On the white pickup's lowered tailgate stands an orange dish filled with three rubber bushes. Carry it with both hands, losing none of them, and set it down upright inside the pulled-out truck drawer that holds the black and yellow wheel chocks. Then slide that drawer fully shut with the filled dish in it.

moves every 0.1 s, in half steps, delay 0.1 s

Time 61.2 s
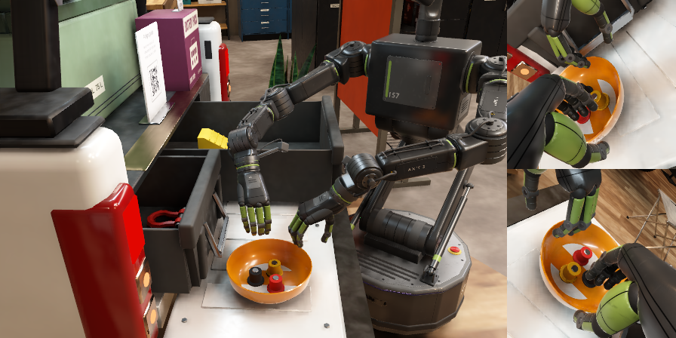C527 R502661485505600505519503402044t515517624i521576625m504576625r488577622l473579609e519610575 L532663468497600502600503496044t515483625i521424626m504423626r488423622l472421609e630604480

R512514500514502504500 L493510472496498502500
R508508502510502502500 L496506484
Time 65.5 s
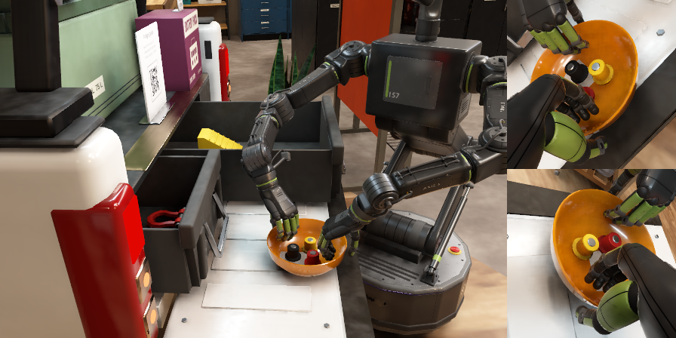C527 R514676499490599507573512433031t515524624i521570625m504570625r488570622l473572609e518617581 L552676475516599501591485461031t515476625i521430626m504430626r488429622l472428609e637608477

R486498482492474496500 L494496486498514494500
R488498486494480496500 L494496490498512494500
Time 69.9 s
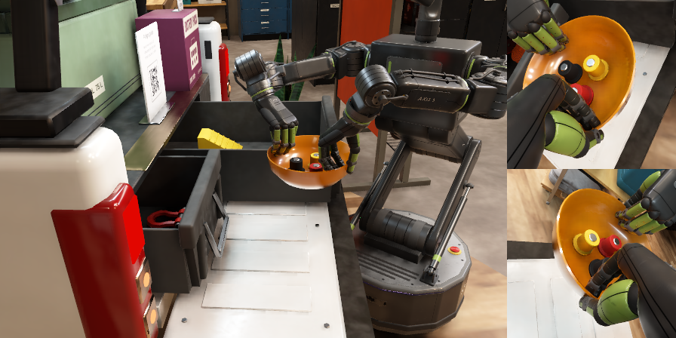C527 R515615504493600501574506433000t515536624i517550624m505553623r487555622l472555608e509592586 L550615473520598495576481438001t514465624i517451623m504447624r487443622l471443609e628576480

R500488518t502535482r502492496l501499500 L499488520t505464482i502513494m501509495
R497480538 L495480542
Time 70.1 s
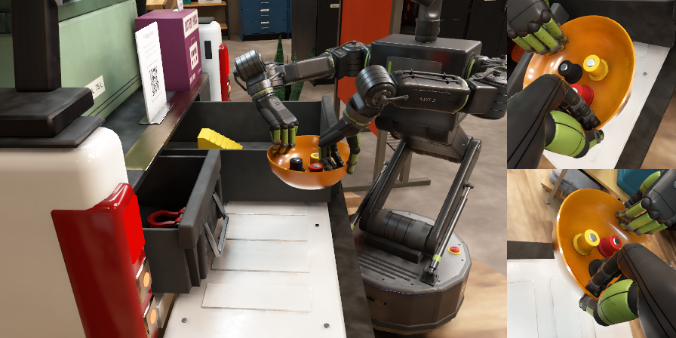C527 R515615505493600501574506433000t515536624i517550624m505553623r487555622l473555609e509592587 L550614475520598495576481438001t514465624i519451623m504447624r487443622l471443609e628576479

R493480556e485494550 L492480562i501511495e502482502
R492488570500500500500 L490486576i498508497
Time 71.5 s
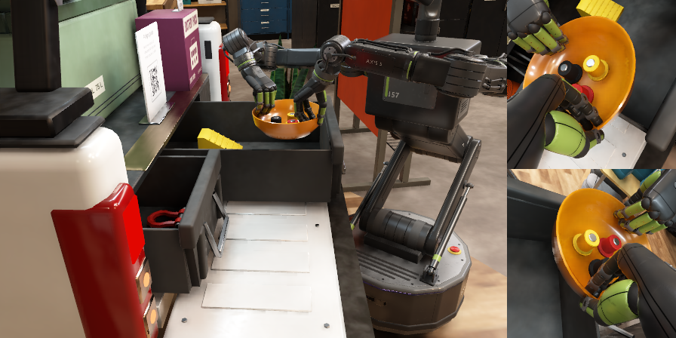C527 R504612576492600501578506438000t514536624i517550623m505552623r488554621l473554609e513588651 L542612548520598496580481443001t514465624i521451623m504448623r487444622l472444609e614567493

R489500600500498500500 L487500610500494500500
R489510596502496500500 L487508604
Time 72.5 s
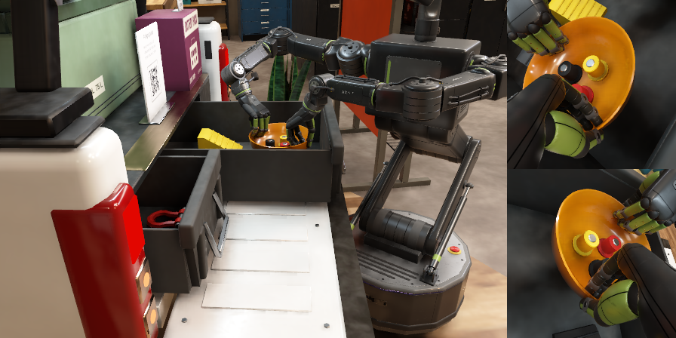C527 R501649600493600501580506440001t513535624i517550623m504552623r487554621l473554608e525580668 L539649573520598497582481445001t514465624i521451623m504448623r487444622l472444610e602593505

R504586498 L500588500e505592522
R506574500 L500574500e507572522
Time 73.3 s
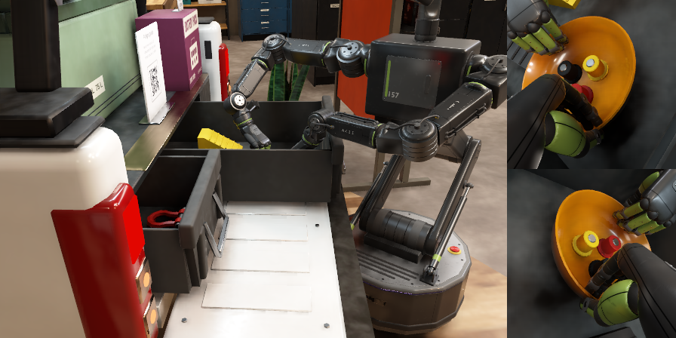C527 R501670600492600500580506440001t513535624i517549623m504552623r487554621l473554608e520585663 L540670573520598497582482446001t515465624i520450623m505448623r488444622l472444609e606616509

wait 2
Rt500520493i502492497m500498500r500497499l500499500 Lt502480493i500505498m500504498r500501500l501502499
R504498500t501500500i500499500m500499500r500499500l500499500 L498498498t499500500i500501500m500501500r500500501l500499500
R504496500t500498500i499502500m500502500r500502500l500502500 Lt500502500i500498500m500498500r500498500l500498500
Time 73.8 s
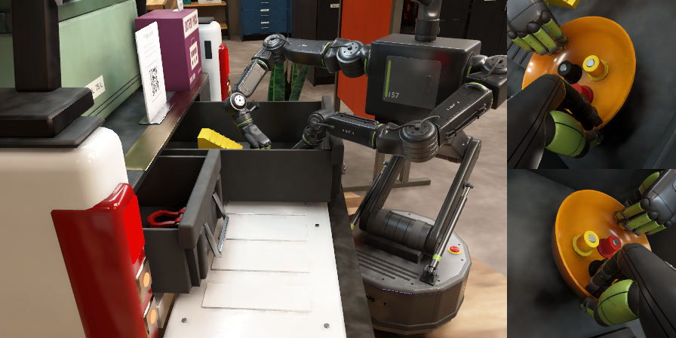C527 R501670600492600500580506440002t513534625i518550624m503552624r487554621l473554609e521585664 L539670573520598496582482446002t515466624i521450624m505448623r487444622l473444609e606616509

Rt500497500i499504500m500505500r500504500l499505500 L498496500t500503499i500496500m500495500r500496500l499496500
R502490500t500492499i499513501m500512501r500513500l498512500 L500492500t501508499i500488500m500488501r500493499l500491500
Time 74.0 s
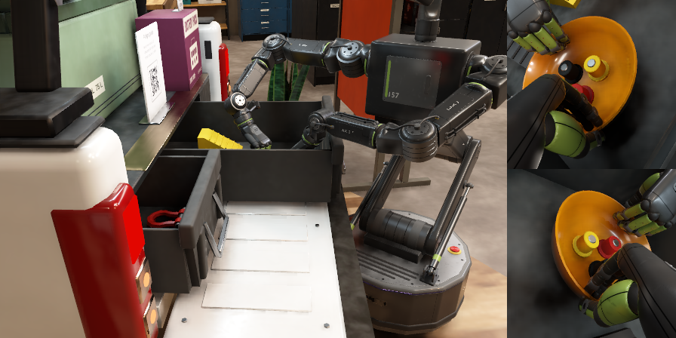C527 R501670600492600500580506440005t514532625i517551624m503553623r487554621l473554608e521585664 L539670573520598496582481446005t514469625i520449624m505448623r488443622l473443609e605616510

R502488500t501490499i501516501m500514501r501510500l500511501 L502486500t501510499i500484501m500486502r500488500l498486500
R500492500t501493499i502513501m500511501r500510500l499511501 L502472498t500507500i500487502l500489500
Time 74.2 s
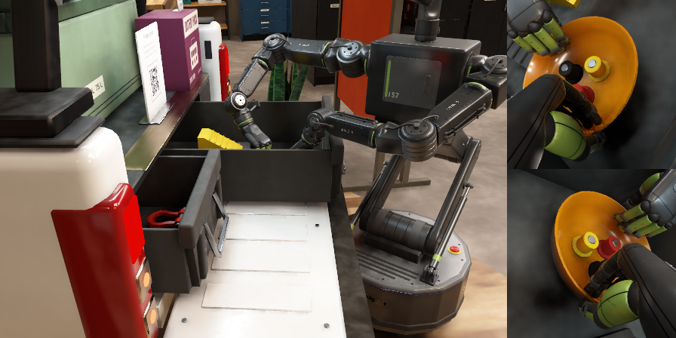C527 R501669600492600500580506440017t514528624i516558624m503560624r487562621l471562609e521584664 L539669573520598496582481447017t515473624i521442624m505440624r487438622l472437609e605615510

Rt501498500i503507501l501507500 L500454498t500501500i500492501m499494501
Ri503503501 L498436498
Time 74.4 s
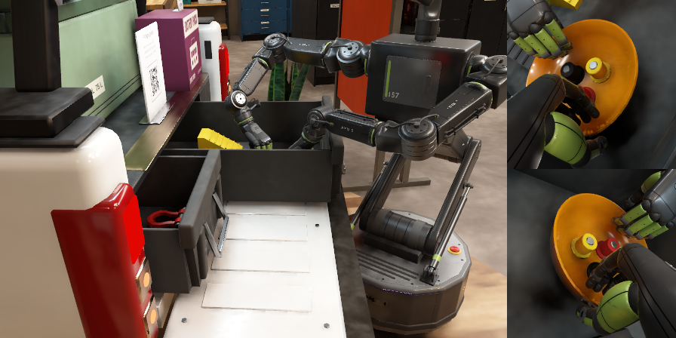C527 R501669600492600501580507440029t514523624i518567625m503568625r487567621l472568609e521584664 L539665573520598496582481447030t515478624i521433625m505433625r487431622l472429609e605613509

R500494498r500501500l501502500 L498422500e486456496
R502474500t500501500 L490412496e480432497
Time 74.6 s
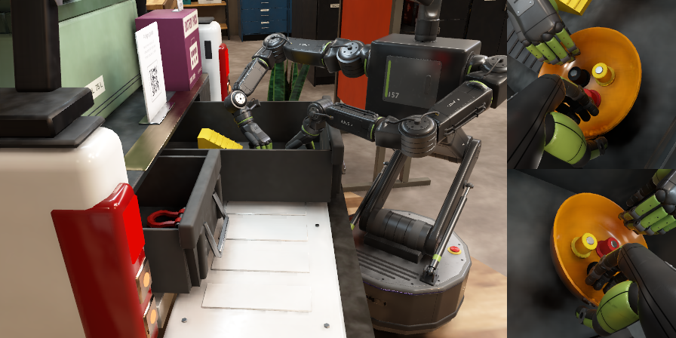C527 R501669600492600501580507440030t515524624i520568625m503568625r487569621l473571609e521584664 L539658573520598496582481447030t515476624i521432625m504432625r487430622l472428609e603609508

R502452498 L482406492e480414497
R506432496 L483404480500492504500e490398486
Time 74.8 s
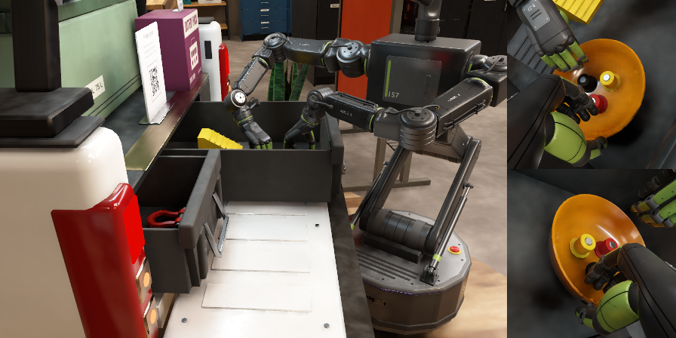C527 R501665600492600501580507440030t515524624i521569626m503568625r487569621l473571609e522583665 L537648573520598496582481447030t515476624i521431625m504432625r487430622l472428609e601599508

R516420488 L493408468500482506500e503400474
R539420473500498500500e510498512 L511418450500478506500e523412459
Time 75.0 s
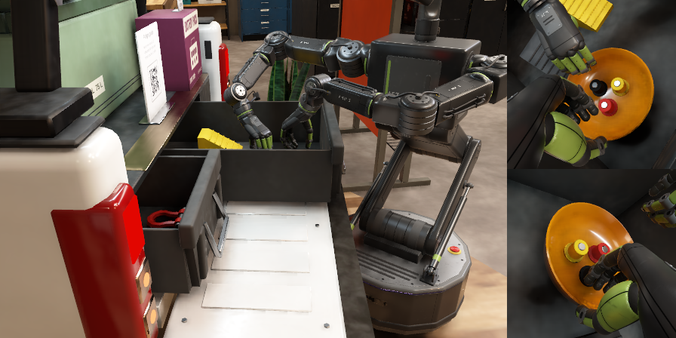C527 R502657599492600501580507440029t515524624i521569626m503568625r487569621l473571609e524581667 L535638570519598497585482450030t515476624i521431625m504432625r487430622l472428609e602588505

R563428460500494498500e506494506 L526430437500476506500e539428449
R573434452500490498500 L536444427500478508500e550446441
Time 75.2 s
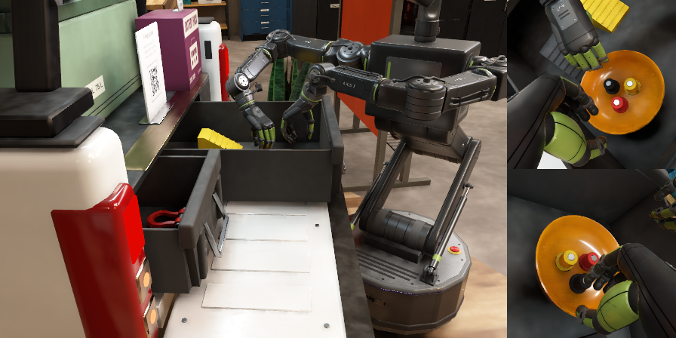C527 R507649596492600500581507441029t515524624i521569626m503568625r487569621l473571609e525580668 L537630565517599498589484458030t515476624i521431625m504432625r487430622l472428609e606580499

R579442452502486498500 L546462421498480506500
R579442452500484498500 L552472419498480506500
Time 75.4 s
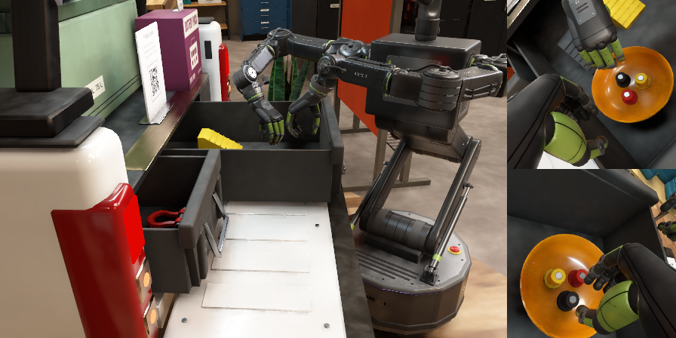C527 R515643591493600500583506445029t515524624i521569626m503568625r487569621l473571609e524581667 L541625557514599499593486465030t515476624i521431625m504432625r487430622l472428609e613576491

R581444454500484496500 L554478421500482506500
R583448454500484496500 L556484419500482504500
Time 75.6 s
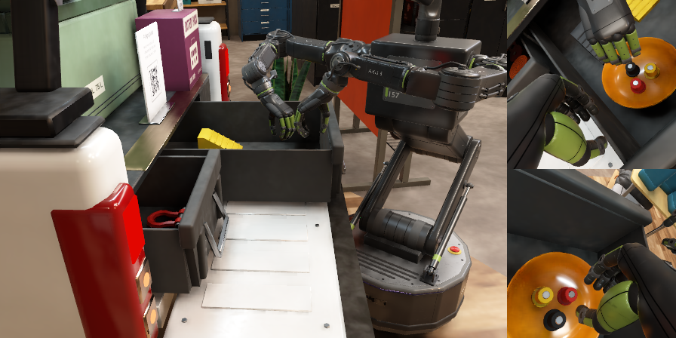C527 R524637586493600500586506450029t515524624i521569626m503568625r487569621l473571609e521582665 L547622548512599500596489473030t515476624i521431625m504432625r487430622l472428609e621575484

R585450454500484498500 L558488418498482504500
R587454454500484498500 L558492420498484504500
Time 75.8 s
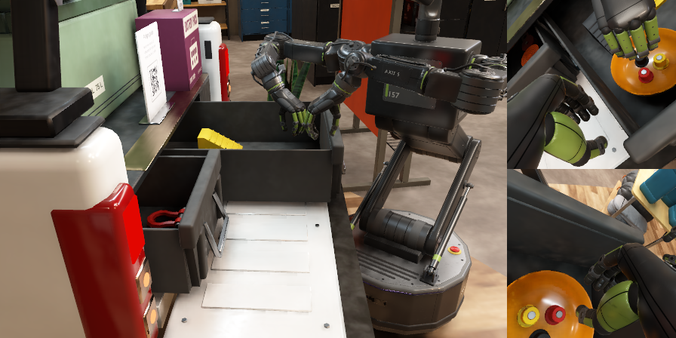C527 R533631581494600500589505455029t515524624i521569626m503568625r487569621l473571609e518585660 L552621539510600500597491479030t515476624i521431625m504432625r487430622l472428609e629575478

R589458454500484496500 L556494421498484504500
R591464454502484496500 L556494419500482504500
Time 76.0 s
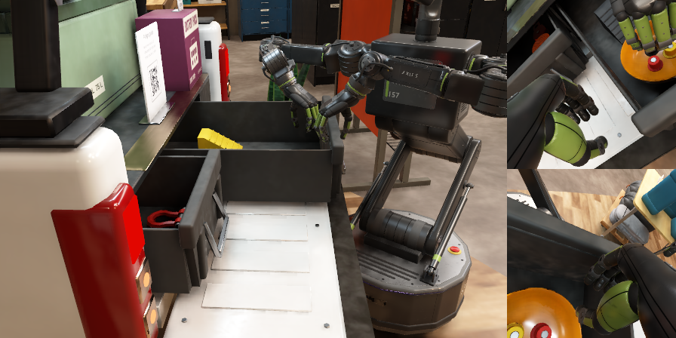C527 R542626576494600500592505461029t515524624i521569626m503568625r487569621l473571609e513588652 L558620530508600500599493485030t515476624i521431625m504432625r487430622l472428609e639576474

R591470454502484498500 L556494419500482504500
R595478454500482498500 L556492417498482504500
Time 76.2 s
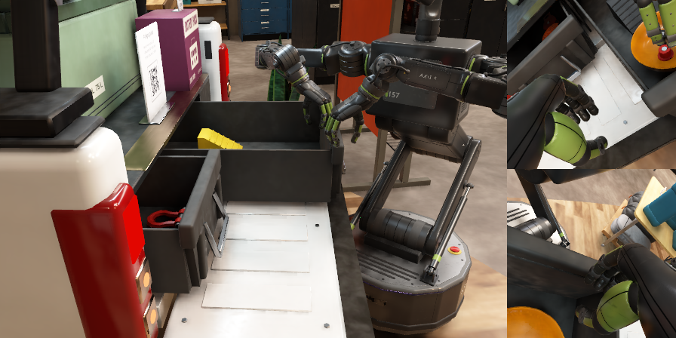C527 R552623571495600500594504467029t515524624i521569626m503568625r487569621l473571609e508592640 L564620521506600501600495492030t515476624i521431625m504432625r487430622l472428609e649577470

R597490455500480496500 L554490419498482504500
R595508456500478496500e485522374 L546486427498484504500
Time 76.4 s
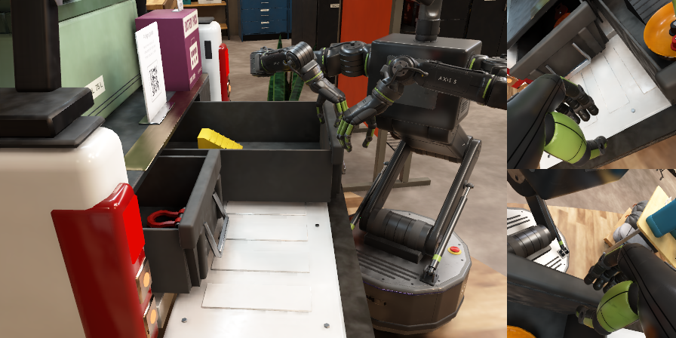C527 R562621565496600500596504473029t515524624i521569626m503568625r487569621l473571609e505595627 L570619512504600500600496499030t515476624i521431625m504432625r487430622l472428609e658578468

R591526460500478496500 L538486439498484504500
R581550466500478496500 L527486453498486504500
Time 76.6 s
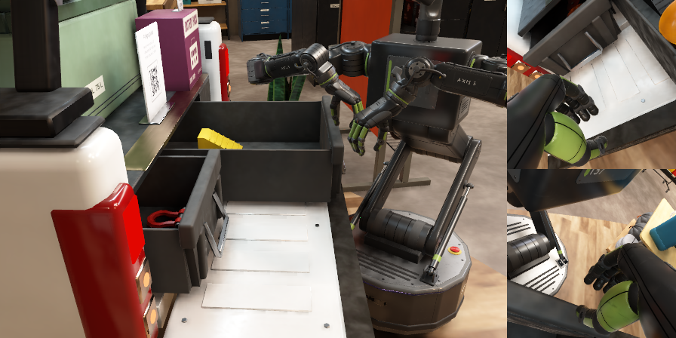C527 R572623560497600500598503482029t515524624i521569626m503568625r487569621l473571609e505597613 L574618505502600500600498505030t515476624i521431625m504432625r487430622l472428609e666578468

R565570472500478496500 L517488466500490502500
R546576481498482496500 L510492482
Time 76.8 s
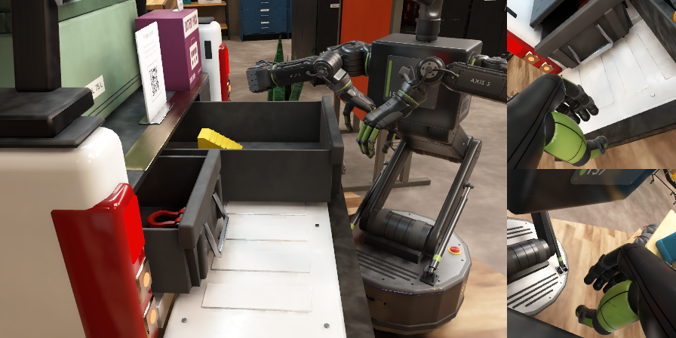C527 R581629557498600500599502490029t515524624i521569626m503568625r487569621l473571609e506603603 L577616500500600500599500510030t515476624i521431625m504432625r487430622l472428609e669578467

R528572491498486498500
R514558498498490498500
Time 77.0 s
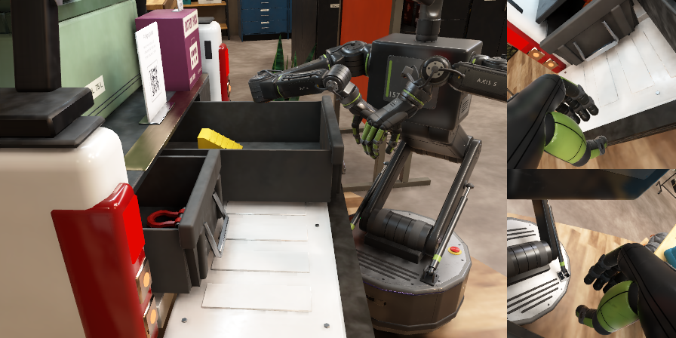C527 R585638555499600500600501496029t515524624i521569626m503568625r487569621l473571609e508608601 L578616498500600500599500511030t515476624i521431625m504432625r487430622l472428609e670578467

R508542500500494498500
R504522500
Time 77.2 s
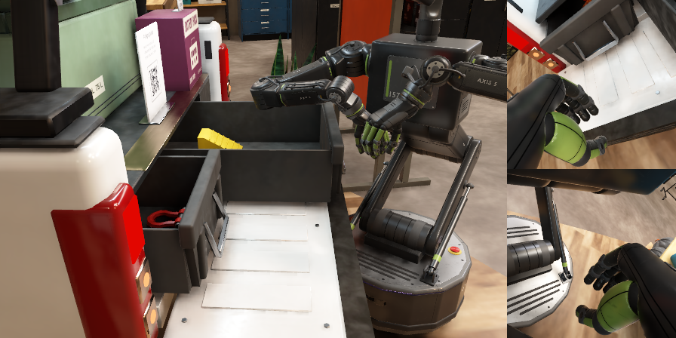C527 R586644554500600500600500500029t515524624i521569626m503568625r487569621l473571609e509611601 L577616498500600500599500511030t515476624i521431625m504432625r487430622l472428609e670578468

R502506500498498500500
hold
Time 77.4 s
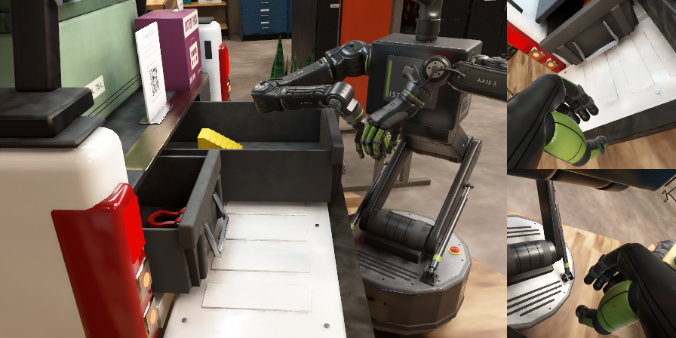C527 R586646554500600500600500500029t515524624i521569626m503568625r487569621l473571609e509612601 L577616498500600500599500511030t515476624i521431625m504432625r487430622l472428609e670578467

R500498500500500500500
hold
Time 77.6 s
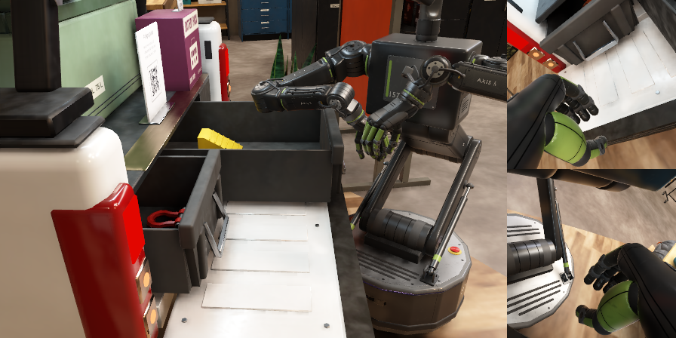C527 R586646554500600500600500501029t515524624i521569626m503568625r487569621l473571609e509612601 L577616498500600500599500511030t515476624i521431625m504432625r487430622l472428609e670578467

hold
hold
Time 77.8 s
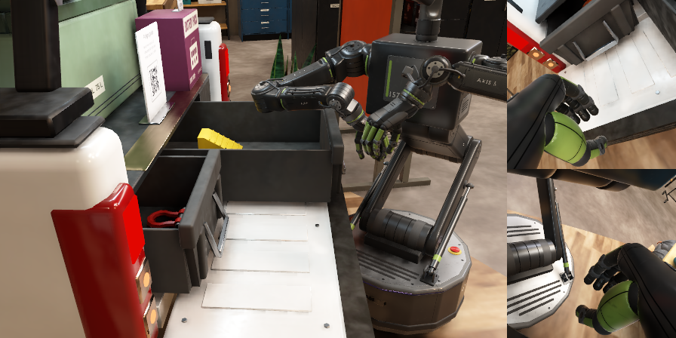C527 R586646554500600500600500501029t515524624i521569626m503568625r487569621l473571609e509612601 L577616498500600500599500511030t515476624i521431625m504432625r487430622l472428609e670578467

L500498502
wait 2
R494498502t500504501i500494500m501496501r500496500l500495500
R484498502
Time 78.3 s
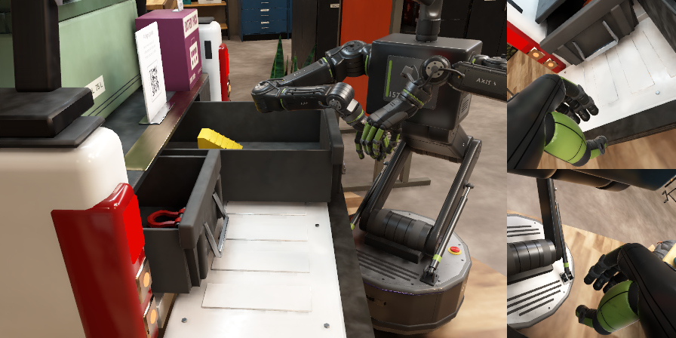C527 R586645554500600500600500501029t515524624i521569626m503568625r487569621l473571609e509611601 L577616498500600500599500511030t515476624i521431625m504432625r487430622l472428609e670578468

R478498503t500505500i500494500m500495500r500496500l500495500
R476498503t500506500i500494500m500494500r500496500l500495500
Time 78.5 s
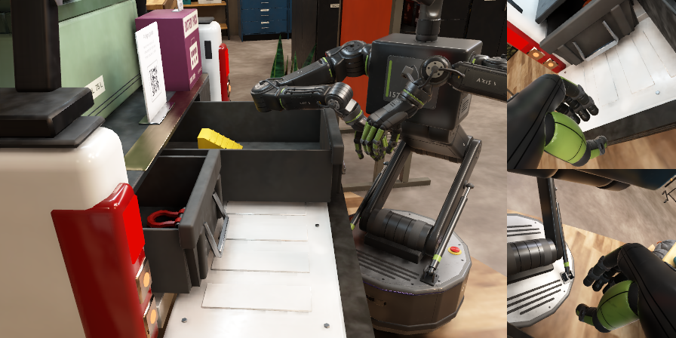C527 R584645554500600500600500501022t515528625i521563626m504565626r487566621l473567609e509611603 L577616498500600500599500511030t515476624i521431625m504432625r487430622l472428609e670578468

R478498503500502500500t500506500i500494500m500494500r500496500l500495500
R476500505500504500500t500505500i500494500m500495500r500496500l500494500
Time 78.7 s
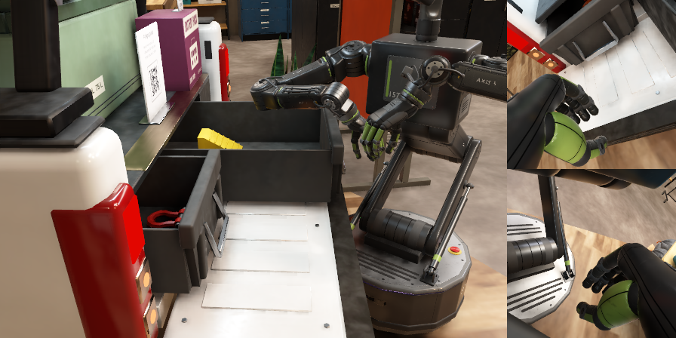C527 R581645554500600500600500501015t515531625i521560626m504561626r487563621l473564609e508610606 L577616498500600500599500511030t515476624i521431625m504432625r487430622l472428609e670578468

R468500507498510500500t500506500m500496500r500496500l500495500
R458500509498518498500t501508498i500495498m500497499r500495500
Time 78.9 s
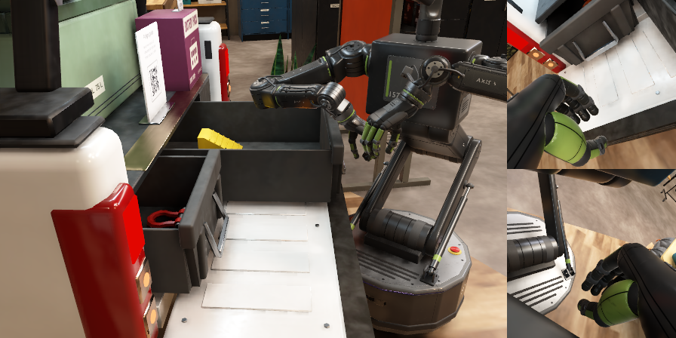C527 R578645555500600500600500498008t515534625i521557626m504558626r487561621l473560609e508609610 L577616498500600500599500511030t515476624i521431625m504432625r487430622l472428609e670578468

R448500511496524496500t500503500i500500499m500498500 L500498502
R434502514496530496500
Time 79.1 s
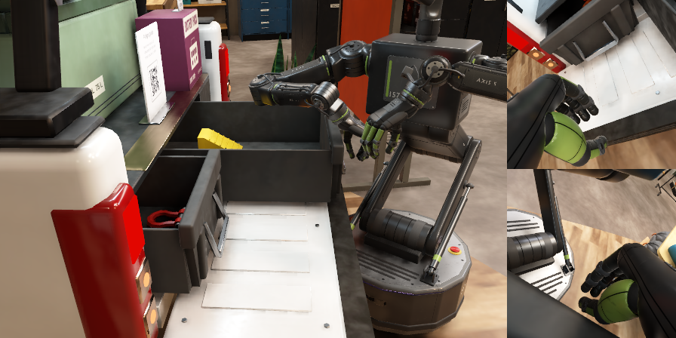C527 R575645556502600499600498491000t514543623i521554625m504556625r487558621l473558609e507608617 L577616498500600500599500511030t515476624i521431625m504432625r487430622l472428609e670578468

R414504518494534496500t501492502
R407504520494536494500t501491502
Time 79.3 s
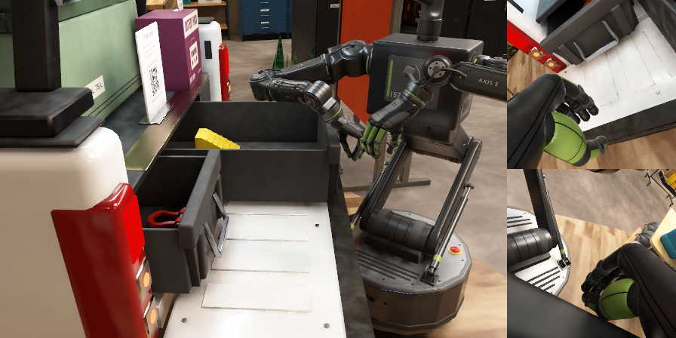C527 R568645557501600497598498480000t514544623i521556625m504556626r487556621l473558609e507605627 L578616498500600500599500511030t515476624i521431625m504432625r487430622l472428609e670578467

R405504520492538492500t502490502 L496500502
R404504519492538490500t501489502 L498498500
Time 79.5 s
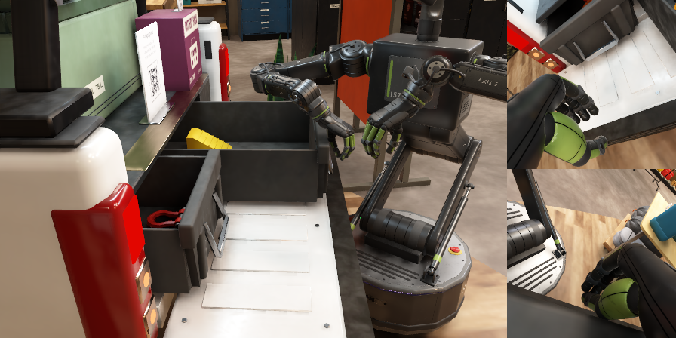C527 R559646559501600495594497467000t515543624i521556625m504556626r487556621l473558609e509601638 L577616499500600500599500511030t515476624i521431625m504432625r487430622l472428609e669578467

R406504518492538492500t501489501 L500498500
R404504519492538492500t500490501
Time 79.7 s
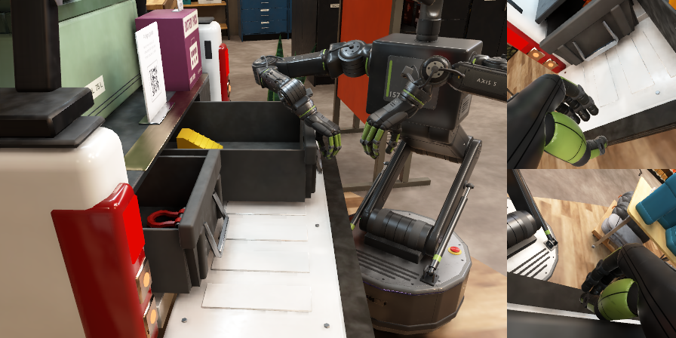C527 R550646561503600492589494455000t516541624i521556625m504556626r487556621l473558609e511597647 L577616499500600500599500511030t515476624i521431625m504432625r487430622l472428609e670578468

R402504519492536492500t500490501
R400504519492536494500t499490502
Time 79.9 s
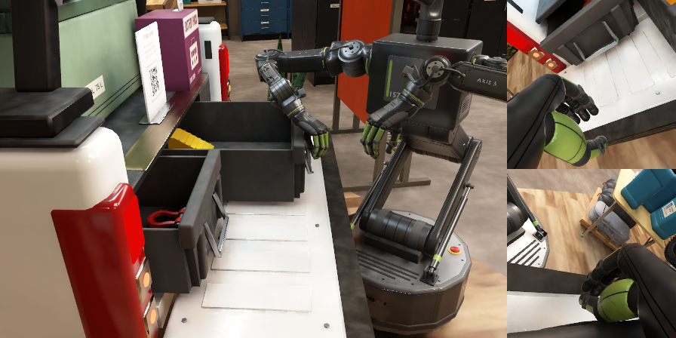C527 R541646562503599489582492443002t517539624i521556625m504556626r487556621l473558609e514592654 L578616498500600500599500511030t515476624i521431625m504432625r487430622l472428609e670578467

R400504519492538494500t498490501
R402504519492538494500t497491501
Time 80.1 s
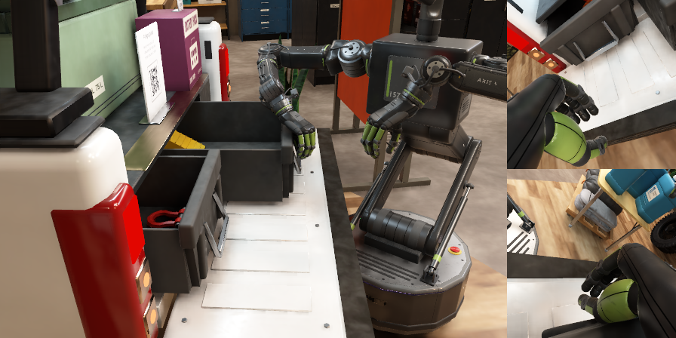C527 R531646564502599486573489433004t518537625i521556625m504556626r487556621l473558609e517588658 L578616498500600500599500511030t515476624i521431625m504432625r487430622l472428609e670578467

R403506521492536494500t496492501
R405504521492536494500t496493501
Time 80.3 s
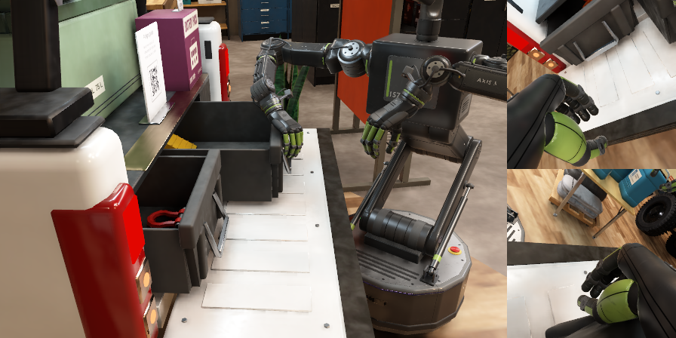C527 R522647566501599484563487424005t517536624i521556625m504556626r487556621l473558609e519585661 L578616498500600500599500511030t515476624i521431625m504432625r487430622l472428609e670578467

R409504520492536496500t496494501
R412504518492538496500t497497500
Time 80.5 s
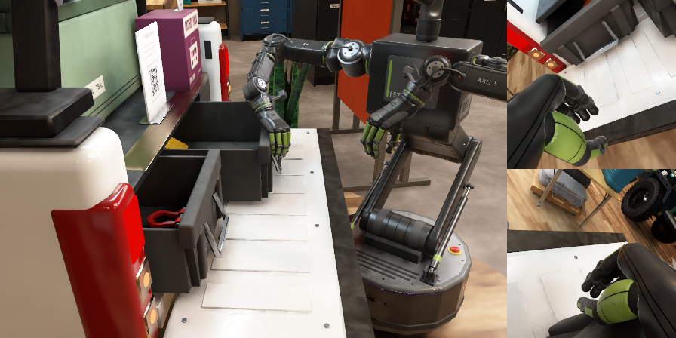C527 R514647567500598481554484417009t515532625i521556625m504556626r487556621l474561610e520583663 L578616498500600500599500511030t515476624i521431625m504432625r487430622l472428609e670578468

R415506520490540494500t500506498m500499499l498498499
R415506522490542494500t502513497i500497499m500498499e510494514
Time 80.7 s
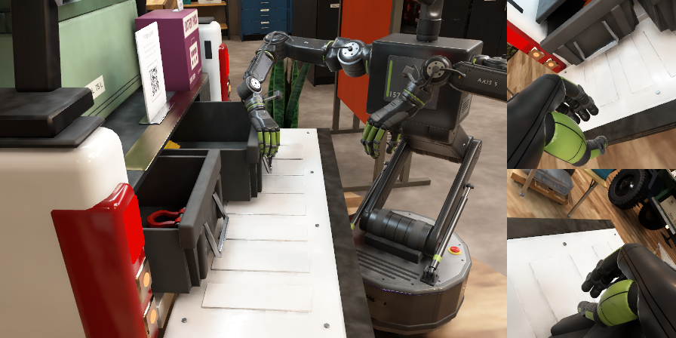C527 R506647569497598479543482412011t513531625i521556625m504556626r487556621l475562610e521581664 L578616498500600500599500511030t515476624i521431625m504432625r487430622l472428609e670578468

R413506522490542494500t503517495i500495498m500497498
R413504522490544492500t503518494i500493497m500496498l498499500
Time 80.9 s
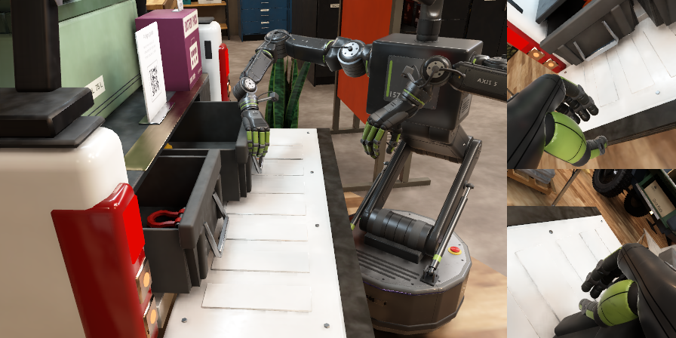C527 R498647570495597476532479408000t515539623i521555624m504554625r487556621l475562609e522581666 L578616498500600500599500511030t515476624i521431625m504432625r487430622l472428609e670579468

R413504522490544494500t501512496i500495498
R413504522490544494500t501508497m500499500l497499500
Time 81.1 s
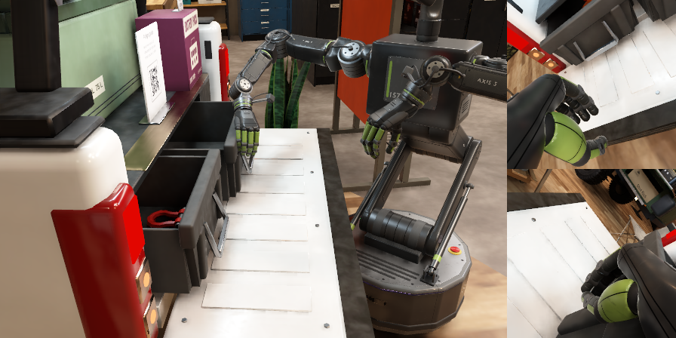C527 R490648572492596474519476405000t515545622i521554624m504552624r487557621l476563609e523581666 L577616498500600500599500511030t515476624i521431625m504432625r487430622l472428609e670578468

R413504522488544494500t500499500i500499500m500501501l497500500
R411504522488544494500t500492503i500501501m500504502l497496500
